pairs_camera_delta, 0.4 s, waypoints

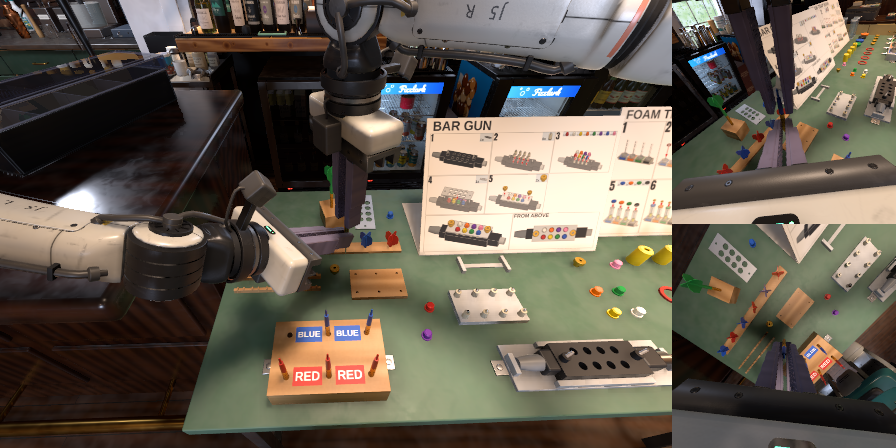R 18 -15 427, 0 72 69, 53 59 -61, 16. L 9 22 452, 64 -4 77, 67 51 -54, 7. Base. Camera 1351, 0 -72 -69

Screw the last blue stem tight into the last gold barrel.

R: position x=+0 y=+1 z=+0 rotation rx=+0.0 ry=-39.5 rz=-38.2 | L: position x=+0 y=+0 z=+0 grip=-7 | base forward=+0 left=+0 turn_left=+0.0
